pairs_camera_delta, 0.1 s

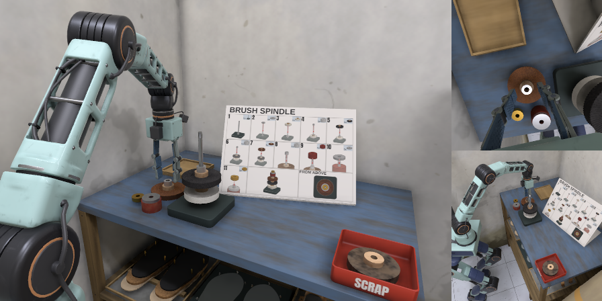R -186 74 967, 0 95 32, 91 13 -39, 54. Base. Camera 443, 0 -95 -31

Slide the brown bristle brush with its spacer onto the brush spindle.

position x=+0 y=+20 z=+7 | base forward=+0 left=+0 turn_left=+0.0
